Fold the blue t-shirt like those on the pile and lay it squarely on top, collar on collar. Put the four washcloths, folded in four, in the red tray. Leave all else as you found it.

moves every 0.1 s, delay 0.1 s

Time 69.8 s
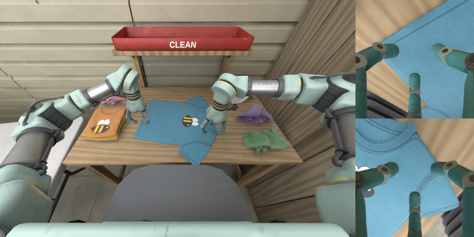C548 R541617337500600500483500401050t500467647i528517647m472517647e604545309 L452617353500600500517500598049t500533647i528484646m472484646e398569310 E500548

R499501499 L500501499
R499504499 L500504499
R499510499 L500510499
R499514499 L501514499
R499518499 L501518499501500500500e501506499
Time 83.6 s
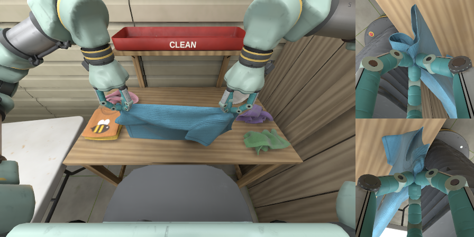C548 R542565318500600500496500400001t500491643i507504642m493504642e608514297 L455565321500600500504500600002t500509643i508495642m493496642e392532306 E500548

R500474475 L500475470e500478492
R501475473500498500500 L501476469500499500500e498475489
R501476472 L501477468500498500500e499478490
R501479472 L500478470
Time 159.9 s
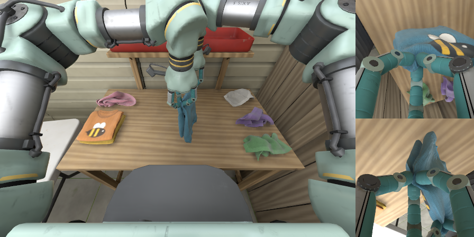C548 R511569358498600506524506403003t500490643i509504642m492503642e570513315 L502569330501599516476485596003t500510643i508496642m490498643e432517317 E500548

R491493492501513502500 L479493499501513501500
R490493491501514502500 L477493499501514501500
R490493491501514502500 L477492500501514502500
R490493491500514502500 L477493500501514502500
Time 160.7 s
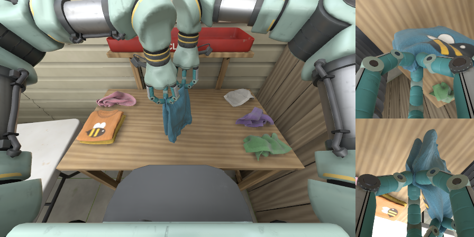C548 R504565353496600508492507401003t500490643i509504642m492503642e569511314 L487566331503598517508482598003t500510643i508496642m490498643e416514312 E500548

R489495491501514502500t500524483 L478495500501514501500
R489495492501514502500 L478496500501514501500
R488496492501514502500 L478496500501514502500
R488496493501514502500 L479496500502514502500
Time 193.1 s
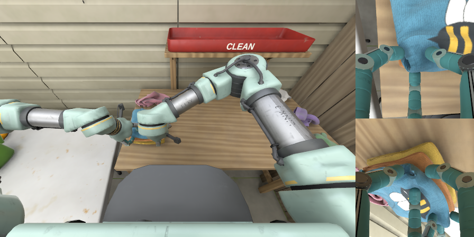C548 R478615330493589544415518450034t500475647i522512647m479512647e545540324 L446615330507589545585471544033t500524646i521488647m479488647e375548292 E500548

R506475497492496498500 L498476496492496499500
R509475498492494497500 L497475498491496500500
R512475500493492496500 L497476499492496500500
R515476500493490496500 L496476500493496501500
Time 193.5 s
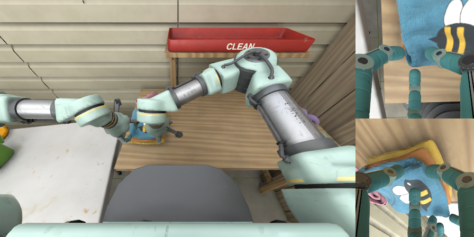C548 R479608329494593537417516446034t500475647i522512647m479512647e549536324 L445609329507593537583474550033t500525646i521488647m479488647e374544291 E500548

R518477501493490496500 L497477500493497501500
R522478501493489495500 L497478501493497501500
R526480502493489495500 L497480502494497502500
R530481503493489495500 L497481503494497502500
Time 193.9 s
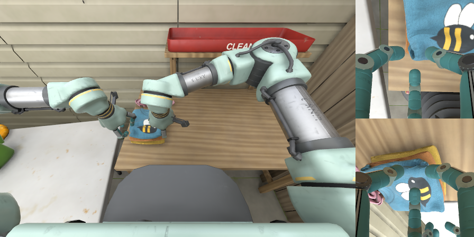C548 R484601329495596529425515436034t500475647i522512647m479512647e555530323 L443602330505595530581479555033t500525646i521488647m479488647e374539290 E500548

R533483504493490495500 L496483504494496502500
R536485504493490495500 L497485505494497501500
R536488505494490496500 L497487505494497501500
R534491505494491496500 L498490505495497501500
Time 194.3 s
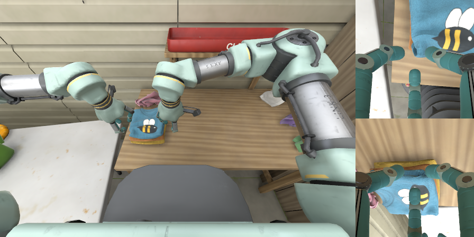C548 R494596331497598521434514426034t500475647i522512647m479512647e565526321 L442596331502597523579484559033t500525646i521488647m479488647e376535291 E500548

R529494505496493497500 L499493505496498501500
R523496504497495497500 L499495504497498501500
R515498502498497498500 L499497502
hold
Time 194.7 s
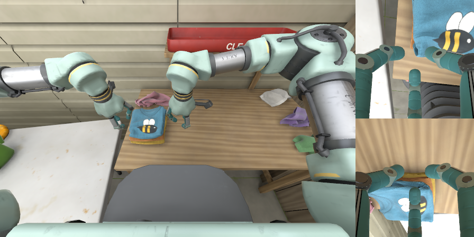C548 R504594332499599515441512420034t500475647i522512647m479512647e573524319 L441594333500598518578488562033t500525646i521488647m479488647e377533292 E500548

L500498500500500500500
hold
hold
L501499499
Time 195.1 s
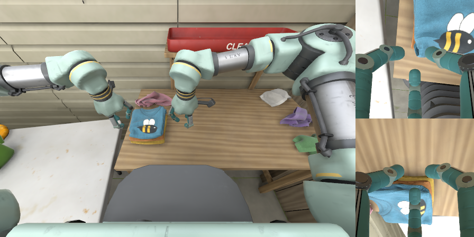C548 R506594333500599514442512419034t500475647i522512647m479512647e575524318 L441594333500598517577489563033t500525646i521488647m479488647e377533292 E500548

hold
hold
L501500499
hold
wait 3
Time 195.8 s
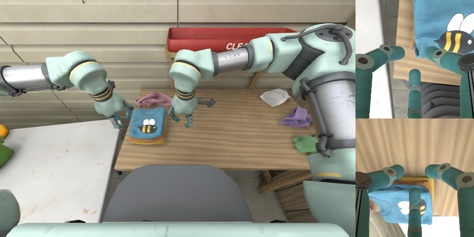C548 R506594333500599514442512419034t500475647i522512647m479512647e575524318 L441594333500598517577489562033t500525646i521488647m479488647e377533292 E500548

R502500504501497501500
R503502510502495501500
R505505518504491501500
R506507525505487502500
R506510532507483502500
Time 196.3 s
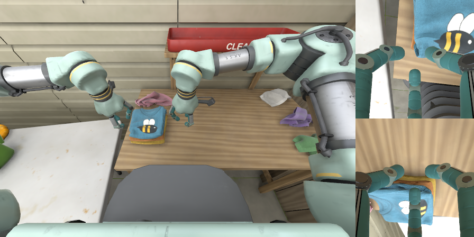C548 R506595335499599516446513417034t500475647i522512647m479512647e576525318 L441594333500598517577489562033t500525646i521488647m479488647e377533292 E500548

R507512538508480503500
R506513541509479503500
R505513542509478503500
R504513542509478503500
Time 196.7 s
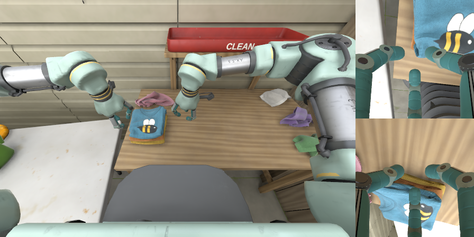C548 R508599347492597522463518409034t500475647i522512647m479512647e580529318 L441594333500598517577489562033t500525646i521488647m479488647e377533292 E500548

R503513542509478503500
R503513542509479503500e506520502
R503513542509480503500t500499500i501501500m498501500e502519503
R501513542507481503500
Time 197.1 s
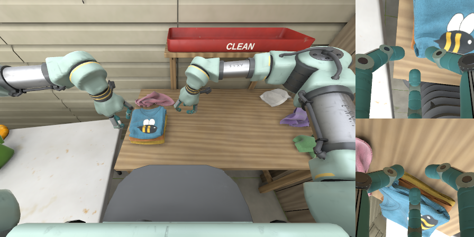C548 R508603361483594528486526405034t500475647i522512647m479512647e583535319 L441594333500598517577489562033t500525646i521488647m479488647e377533292 E500548

R498514542506483503500t500498500i502501500m498501500
R493514542505485503500i502501500
R490514541505486502500t500497500i502501500m498501500
R486513541505486502500i502501500
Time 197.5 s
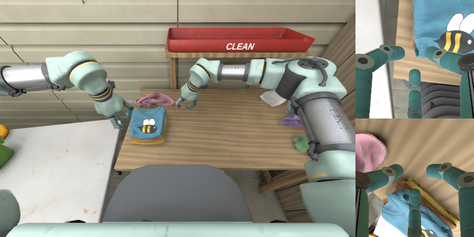C548 R507608375474592530504532405037t500473647i523513647m477514647e581541320 L441594333500598517577489562033t500525646i521488647m479488647e377533292 E500548

R484513540505486502500t500498500i502501500m498501500
R483513537504487503500
R484511534504488502500t500499500
R486509526503491502500
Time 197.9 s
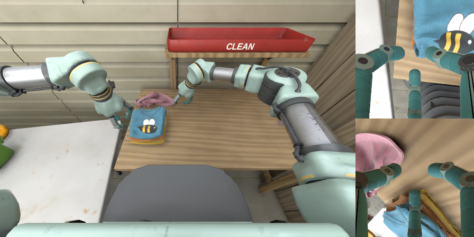C548 R502613389468590530518536409042t500471647i525514647m475515647e572549323 L441594333500598517577489562033t500525646i521488647m479488647e377533292 E500548

R490506519503493501500
R494503511502496501500
hold
hold
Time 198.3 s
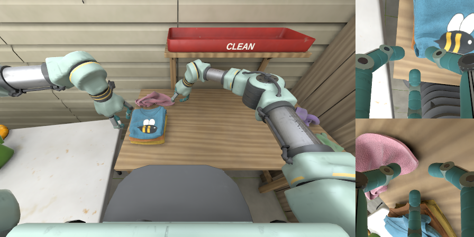C548 R498616396464589529525539411043t500470647i525515647m475515647e564553324 L441594333500598517577489562033t500525646i521488647m479488647e377533292 E500548

hold
hold
R501500499499501501500
R501502500498502501500
R501506501497504501500
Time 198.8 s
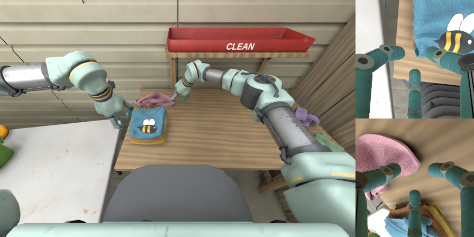C548 R498616397463588529525539412043t500470647i525515647m475515647e563554324 L441594333500598517577489562033t500525646i521488647m479488647e377533292 E500548

R500509502496505502500
R500511503495507502500
R499513504494508503500
R499513504493509503500
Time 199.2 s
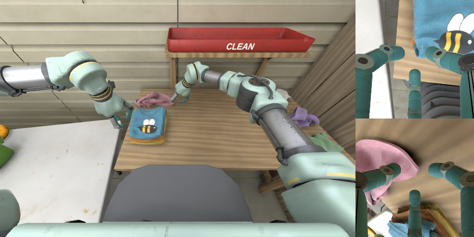C548 R498619398463589527519535408043t500470647i525515647m475515647e560556325 L441594333500598517577489562033t500525646i521488647m479488647e377533292 E500548

R499513504493509503500
R498513503494508503500
R497512503495507502500
R494511503
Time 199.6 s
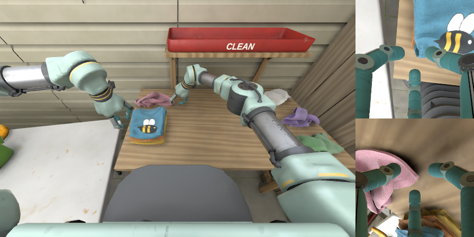C548 R497624400462590523509529405043t500470647i525515647m475515647e553560324 L441594333500598517577489563033t500525646i521488647m479488647e377533292 E500548

R491509502
R490505503
R491502502e446508490
R493500499e456507491
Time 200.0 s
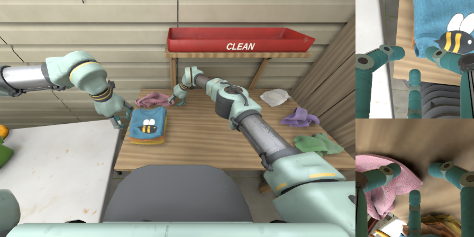C548 R494627402462590523506527404043t500470647i526515647m475515647e543563324 L441594333500598517577489562033t500525646i521488647m479488647e377533292 E500548

Re475504496
R500500494500501500500
hold
Ri501501500
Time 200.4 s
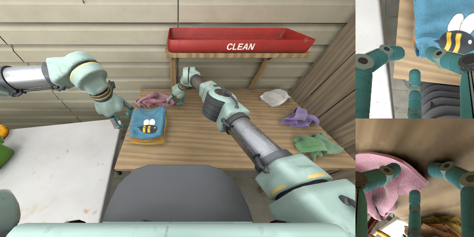C548 R492628403462590522506526404043t500470647i525514647m475515647e534564322 L441595333500598517577489562033t500525646i521488647m479488647e377533292 E500548

hold
hold
hold
hold
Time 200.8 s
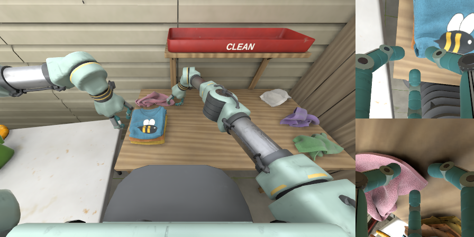C548 R492628403462590522506526404043t500470647i525514646m475515647e534565322 L441595333500598517577489562033t500525646i521488647m479488647e377534292 E500548

Rt500503499i498499500m503498499e490500498
Rt500507498i493496498m508495497e490500498
Rt500514495i484491494m517490493e490500498
Rt500522490i474485485m526485485e490500498
Rt500498502i503502502m496502503e489499498
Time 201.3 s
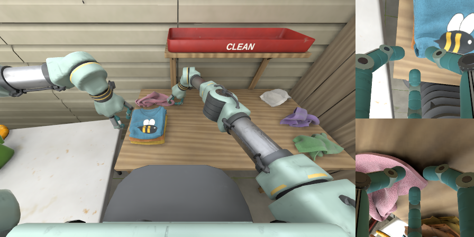C548 R492628403462590522506527404020t500480643i515509643m486508643e534565322 L441595333500598517577489562033t500525646i521488647m479488647e377534292 E500548

hold
Rt500491505i508506506m492506506
Rt500498502i504503503m496503503e503504500
R502499495m499501501
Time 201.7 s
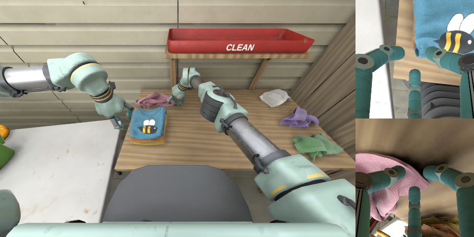C548 R492629403462590522506526404028t500477646i519511646m481510646e532565321 L441595333500598517577489562033t500525646i521488647m479488647e377534292 E500548

hold
hold
hold
Rt500503499i497498499m503498499
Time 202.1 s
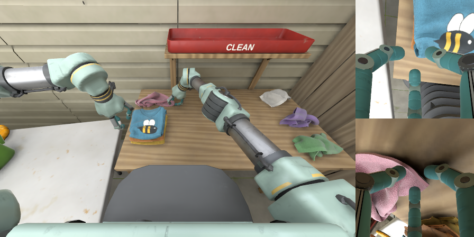C548 R492629403462590523506527404029t500478647i520512647m480511647e534566322 L441595333500598517577489562033t500525646i521488647m479488647e377534292 E500548

Rt500507497i492495496m508495496e491498499
Rt500502499i498499499m502499499e490498498
R502499496t500508497i490494495m511494495e491499499
Rt500500502i501501502m499501502
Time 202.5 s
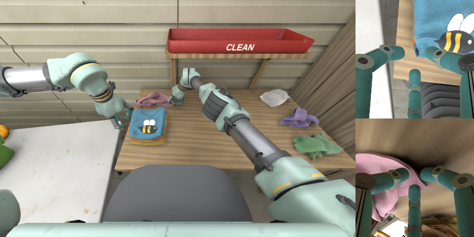C548 R492629403462590523506527404019t500482645i515509645m485508645e534566322 L441595333500598517577489562033t500525646i521488647m479488647e377534292 E500548

Rt500504499i494497498m506497498
Rt500511495i486492492m514492492
Rt500515492i482489488m518489488
Rt500508496i490494494m510494494
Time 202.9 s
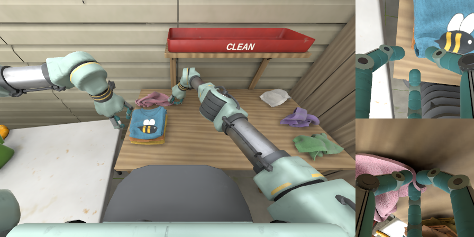C548 R492628403462590523506527404003t500490643i509504642m492504642e532565321 L441595333500598517577489562033t500525646i521488647m479488647e377534292 E500548

R502498495t500509496i487494493m513494493
hold
R502499495t500517490i477488484m523489483
Rt500521486i473486478m527486477
R502500495t500524483i470484473m530484473
Rt500524483i469484472m531485472
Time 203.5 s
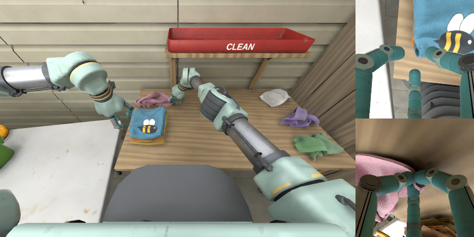C548 R492629403462590523506527404001t500492643i508503642m492502642e532565321 L441595333500598517577489562033t500525646i521488647m479488647e377534292 E500548

Ri469483472
R502499494t500523483m530488473e494501499
R502499495
Re505502501
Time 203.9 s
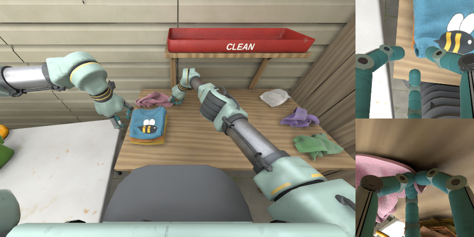C548 R492629403462590523506527404000t500493643i508504642m493498641e532565321 L441595333500598517577489562033t500525646i521488647m479488647e377534292 E500548

R502498495e514505504
R502499495e515505503
R502500494
hold
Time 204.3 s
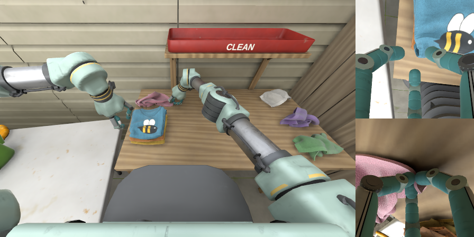C548 R492630403462590523506527404000t500493643i507504642m493498641e534566322 L441595333500598517577489562033t500525646i521488647m479488647e377534292 E500548

hold
hold
hold
hold
hold
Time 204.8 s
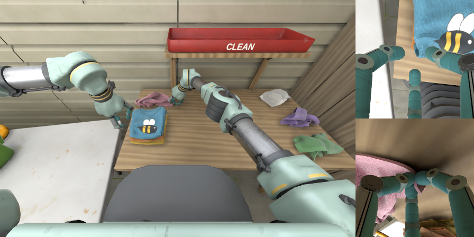C548 R492630402462590523506527404000t500493643i507504642m493498641e537566322 L441595333500598517577489563033t500525646i521488647m479488647e377534292 E500548

R502497496
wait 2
R505496496501500500500
R508494494502500500500
R513493492504501500500
R516491490505501500500e552500504
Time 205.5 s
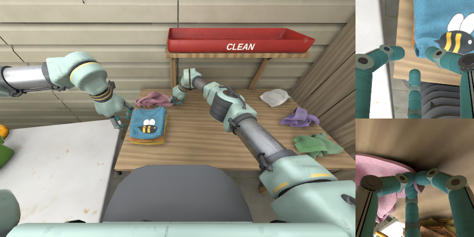C548 R493629402463590524506528404000t500493643i507504642m493498641e541566323 L441595333500598517577489562033t500525646i521488647m479488647e377534292 E500548

R519490489506502500500e552498501
R521489489506502500500e547496499
R523489488505504501500
R524490489504506501500
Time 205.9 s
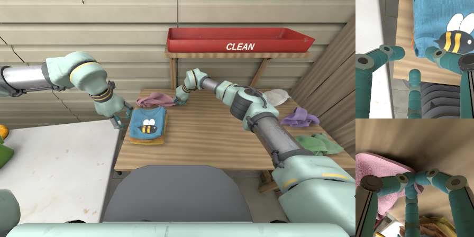C548 R499626400464588531504534406000t500493643i507504642m493498641e559566324 L441595333500598517577489562033t500525646i521488647m479488647e377534292 E500548

R525491489503508501500
R525491490503508501500
R525491490502509501500
R525492491502509501500
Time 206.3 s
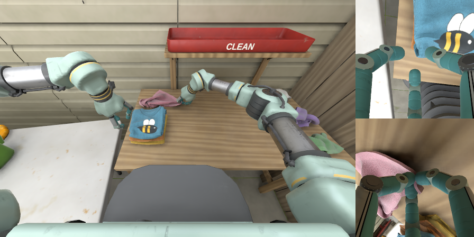C548 R507623397466586537495538407000t500493643i507504642m493499641e572564322 L441595333500598517577489562033t500525646i521488647m479488647e377534292 E500548

R524493491502508501500
R522495492502507501500
R518496494501506501500
R513497495501504500500
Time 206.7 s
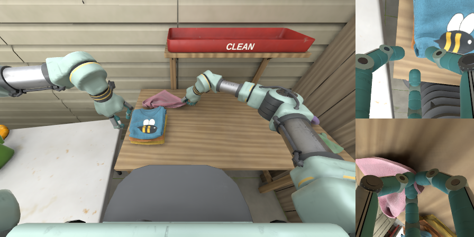C548 R514622395468585542487540409000t500493643i507504642m493499642e581563320 L441595333500598517577489562033t500525646i521488647m479488647e377534292 E500548

hold
R504498498
hold
hold
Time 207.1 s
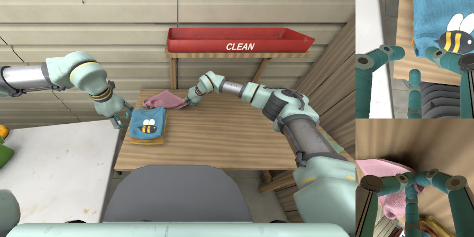C548 R517621394470585543484540410000t500493643i507504642m493499642e584563319 L440595333500598517577489563033t500525646i521488647m479488647e377534292 E500548

hold
hold
hold
R500499500
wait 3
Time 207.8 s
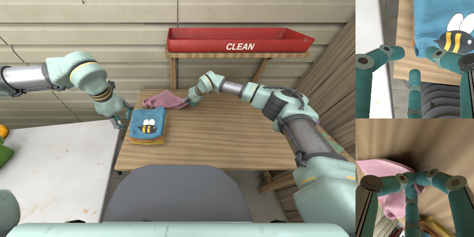C548 R517622394470585543484540410000t500493643i507504642m493499642e584563319 L441595333500598517577489562033t500525646i521488647m479488647e377534292 E500548

R500498499
B500498500
B500488500
B500474500
B500459500
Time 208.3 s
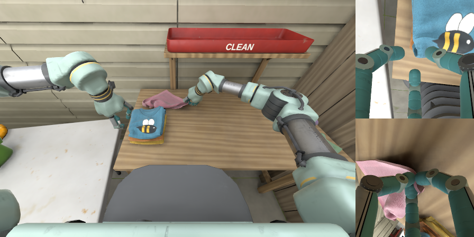C548 R517621394470585543485540410000t500493643i507504642m493499642e585563319 L441595333501598517577488563033t500525646i521488647m479488647e378534292 E500548

R507499499500501501500 B500448500
B500441500
B500441500
B500445500
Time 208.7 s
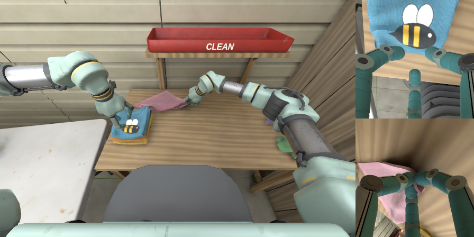C548 R516621394469585543484540410000t500493643i507504642m492499642e583563319 L441594333500598517577489562033t500525646i521488647m479488647e376533293 E500548

B500455500
B500467500
B500483500
hold
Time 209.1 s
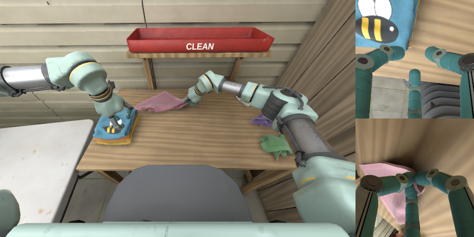C548 R515621394469585543484540410000t500493643i507504642m492499642e581563319 L440594333500598517577489562033t500525646i521488647m479488647e374534292 E500548

hold
hold
hold
hold
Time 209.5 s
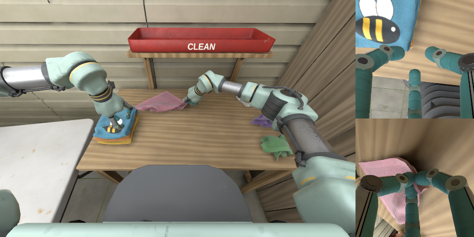C548 R517621394470585543484540410000t500493643i507504642m492499642e585563319 L441595333501598517577488563033t500525646i521488647m479488647e378534292 E500548

hold
hold
hold
R501498498
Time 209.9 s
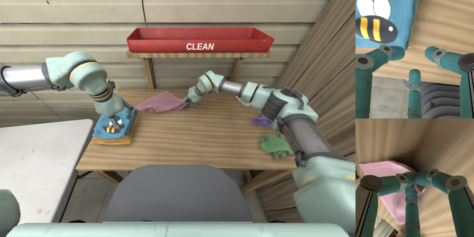C548 R516621394470585543484540410000t500493643i507504642m492499642e584563319 L440595333500598517577489562033t500525646i521488647m479488647e377534292 E500548

R507498497500499499500
R515498496500498498500
R525497494501495497500
R534495491501493496500
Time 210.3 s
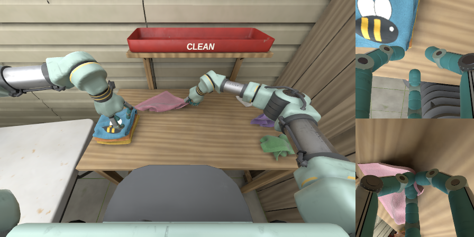C548 R519621394470585543486540410000t500493643i507504642m492499642e585563319 L441595333500598517577489562033t500525646i521488647m479488647e377534292 E500548

R542493487501492495500
R546492484501491494500
R546491482501490494500
R542490480501489493500
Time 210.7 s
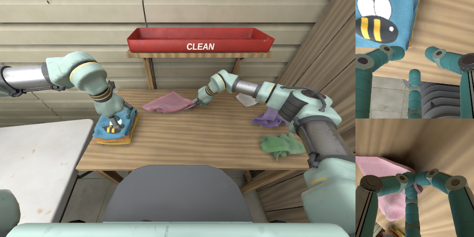C548 R532620390472587541496542409000t500493643i507504642m492499642e595561315 L440595333500598517577489562033t500525646i521488647m479488647e377534292 E500548

R535489479501488493500
R529488477500486492500
R523487475500483492500
R520485473500480491500
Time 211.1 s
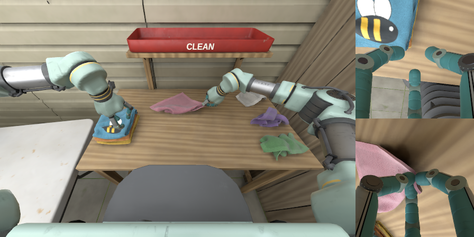C548 R543616384473588538512543410000t500493643i507505642m492498642e605557309 L440595333500598517577489562033t500525646i521488647m479488647e377534292 E500548

R518484470500478491500
R516482468500478491500
R514481465500478491500
R512480464499478491500m532488472
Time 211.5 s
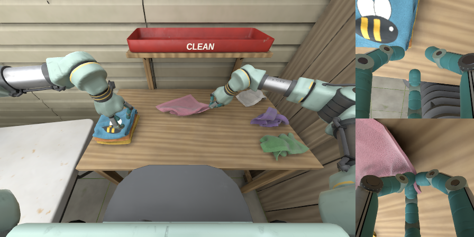C548 R549612374474591532537540416000t500493643i506505642m492498642e612551304 L440595333500598517577489562033t500525646i521488647m479488647e377534292 E500548

R510478464500477491500i470481471
R509478464499477491500
R506479465500477491500
R504479466500477491500
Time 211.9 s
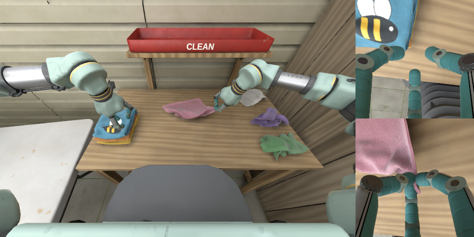C548 R552605363476594526560535429000t500493643i506505642m492498642e617545299 L440595333500598517577489562033t500525646i521488647m479488647e377534292 E500548

R499478467500477493500
R496478467500477495500
R492477468501476496500
R489477468501476497500t500524483
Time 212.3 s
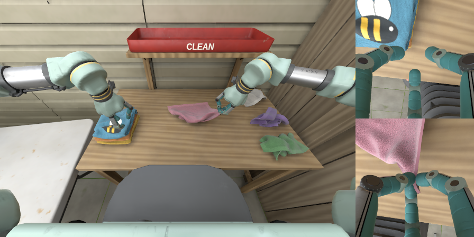C548 R552599352477595520579530447000t500493642i505506642m492498642e620540296 L440595333500598517577489562033t500525646i521488647m479488647e377534292 E500548

R485476469501476497500
R483476470501476497500e495481500
R481476471501476497500
R480477473501476497500
